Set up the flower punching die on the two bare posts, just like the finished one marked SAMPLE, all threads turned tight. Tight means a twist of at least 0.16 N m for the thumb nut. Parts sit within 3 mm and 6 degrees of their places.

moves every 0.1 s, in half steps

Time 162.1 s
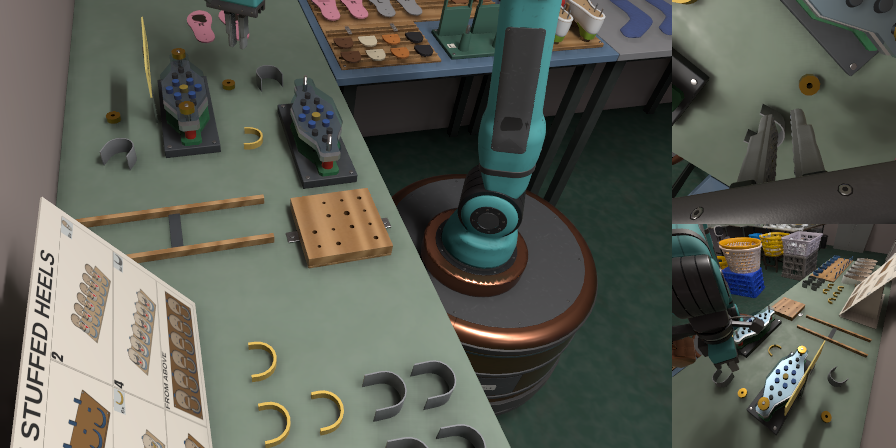C546 R461658529500600499405500531014

hold
R501500502500502500532
R494514505500514500500
R487532509500526500500
R479546513500536500500
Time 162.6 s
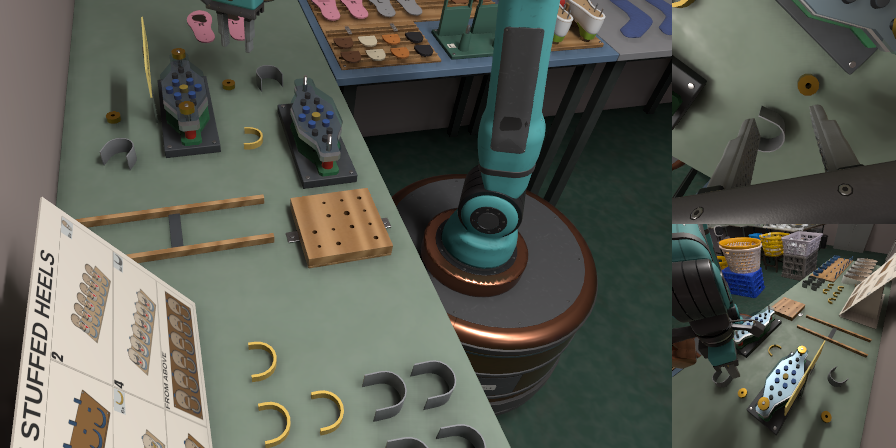C546 R460660530500600499407500537046

R476554515500540500500
R477558517501542502500
R477562517501542502500
R482564513501536502500
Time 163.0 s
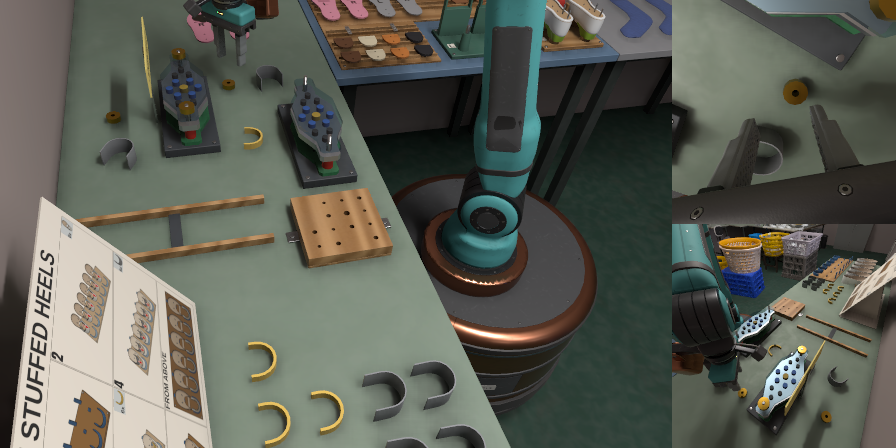C546 R456670532500600500418500557046

R485566510500530500500
R492562507500520500500
R495556504
R498552501
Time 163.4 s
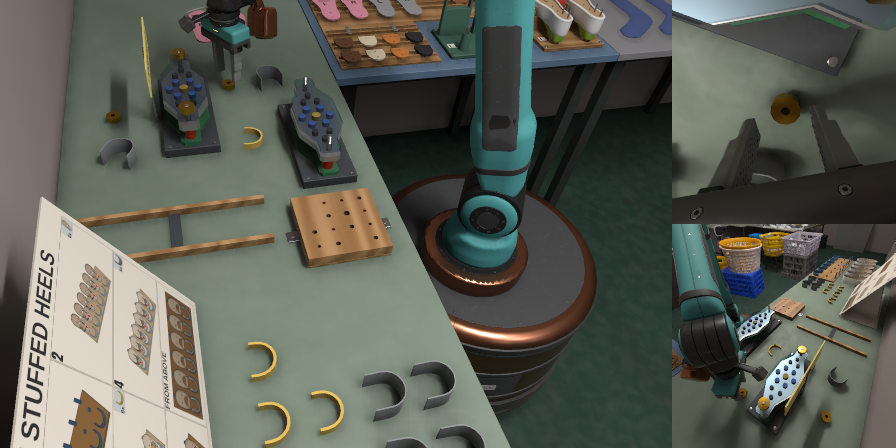C546 R453681533500600500427500568046

R500546500
R503530500
R503514500
hold
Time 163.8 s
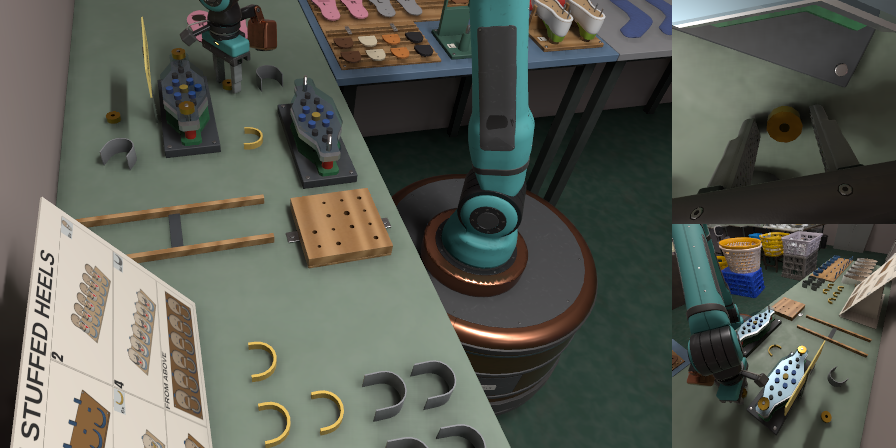C546 R453687534500600500427500568046

hold
hold
R503498500500500500468
hold
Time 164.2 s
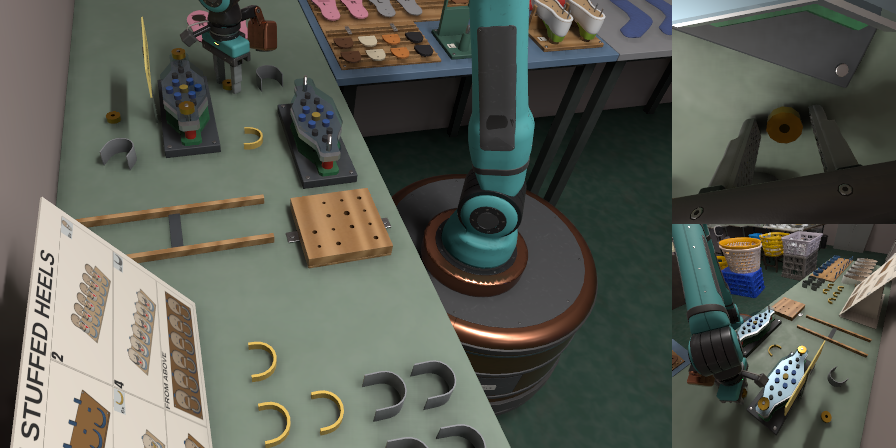C546 R453687534500600500427500568034

hold
hold
R503492500
R503464500
R503432500
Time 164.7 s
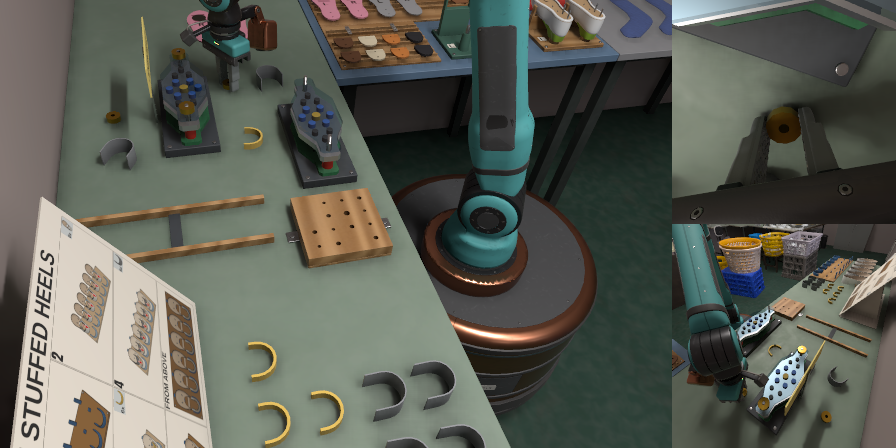C546 R453686534500600500427500568027

R506396498500492500500
R513378494500480500500
R528374487500454500500
R543382479500430500500
